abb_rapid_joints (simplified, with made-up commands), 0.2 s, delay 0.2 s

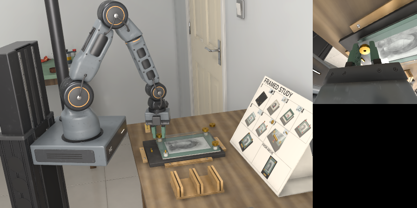R joints -30 25 137 0 18 117, 325 151 53, 0 0 -100, 100 5 0, 26. Torso joints 539. Base. Camera 643 -1324 711, -20 92 -33, 98 19 -8
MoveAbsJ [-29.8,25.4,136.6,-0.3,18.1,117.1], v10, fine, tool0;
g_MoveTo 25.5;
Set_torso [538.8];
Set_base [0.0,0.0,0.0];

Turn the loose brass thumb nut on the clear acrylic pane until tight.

MoveAbsJ [-29.8,25.4,136.5,0.0,18.1,168.7], v10, fine, tool0;
g_MoveTo 0.0;
Set_base [-0.1,0.0,0.0];
